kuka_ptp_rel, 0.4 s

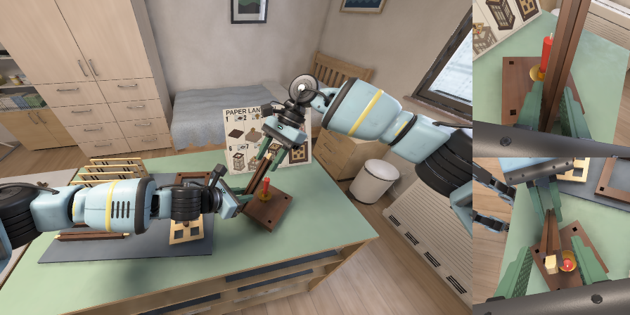R joints 104 29 -81 75 -65 89 -74, 519 -99 264, -26 41 -87, 85 53 0, 48. L joints 90 32 -99 112 23 -30 -125, 483 -41 157, 47 -73 -50, -85 -53 0, 21. Torso joints 478. Base. Camera 148 -2 607, 75 -2 -66, -2 -100 0

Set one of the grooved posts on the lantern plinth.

R: PTP_REL {A1 -0.54, A2 -0.01, A3 -0.33, A4 0.68, A5 -0.33, A6 -0.89, A7 0.28}
L: GRIP(0.7)
